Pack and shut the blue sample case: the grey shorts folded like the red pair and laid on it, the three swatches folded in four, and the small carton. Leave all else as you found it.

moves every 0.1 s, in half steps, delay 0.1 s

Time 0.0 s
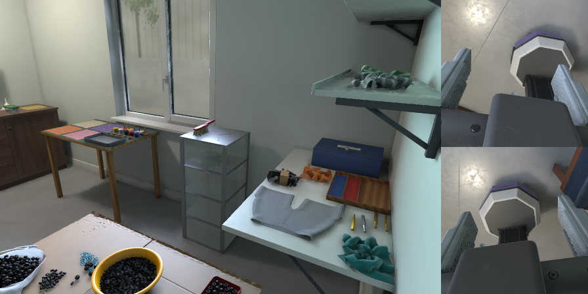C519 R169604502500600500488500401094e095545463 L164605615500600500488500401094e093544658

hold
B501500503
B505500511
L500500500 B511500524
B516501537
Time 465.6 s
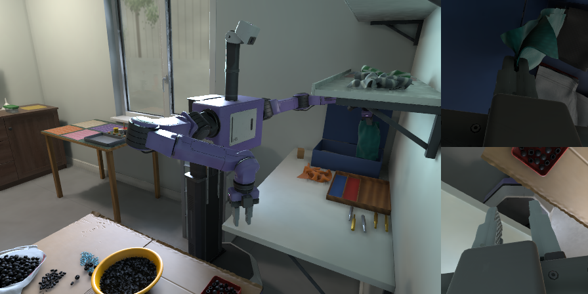C519 R522638441500600500403500474034e441561447 L721593623546578542458561433004e622564638

L479504460498500501500
L480504466
L481506470
L484506471499500502500
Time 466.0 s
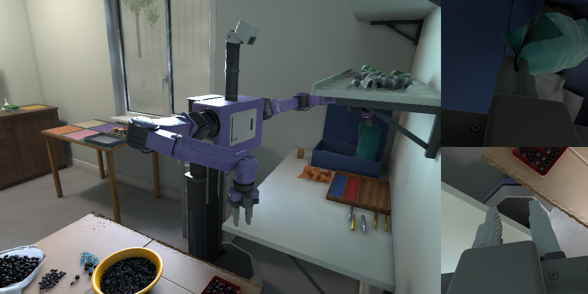C519 R521638441500600500403500474034e441561447 L718593617546578541458560432004e622564638

L486508471
L486508471
L486508473498500501500
L488504480
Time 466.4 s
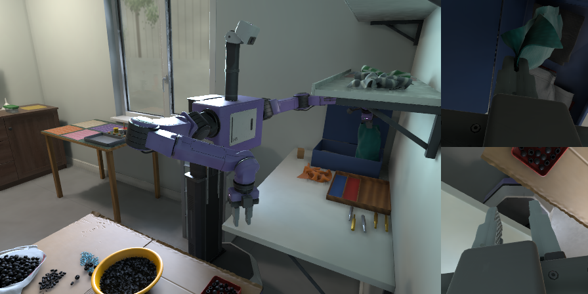C519 R521638441500600500403500474034e441561447 L715595612546579541457560432004e622564637

hold
hold
hold
hold
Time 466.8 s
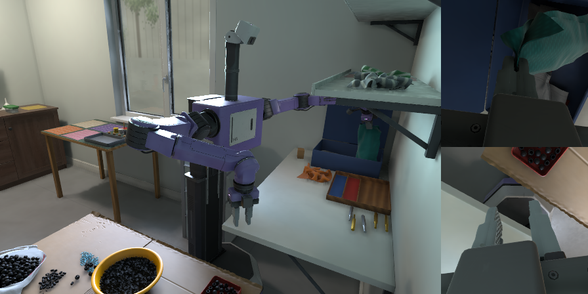C519 R521638441500600500403500474034e441561447 L714595609546579540457559432004e622564637

hold
L500500500
hold
hold
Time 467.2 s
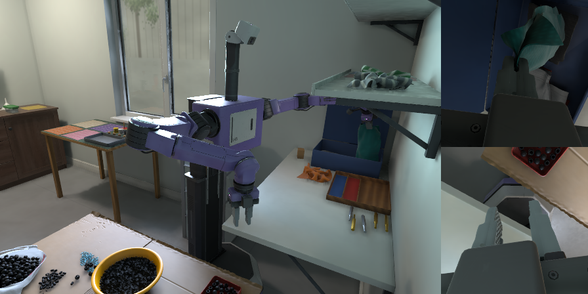C519 R521638441500600500403500474034e441561447 L714595609546580540457559432004e622564637

hold
hold
hold
hold
